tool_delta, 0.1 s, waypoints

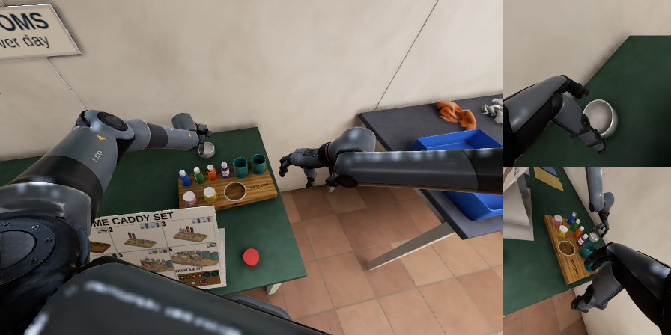R 142 520 364, 0 100 0, -80 0 60, 73, tips 17 2 124, 28 91 125, 6 92 125, -13 40 66. L -224 671 672, 0 100 -1, -7 -1 -100, 96, tips 16 11 122, 28 -100 125, 6 -105 125, -13 -40 67. Base. Head 16 52. Camera 736, 0 79 62, 100 0 0

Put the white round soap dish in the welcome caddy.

R500500500501500499501t500501500i500500500m500500500r500500499 L500499514500500500499t500500500i500496498m500500500r500500500 B500500500 E501499
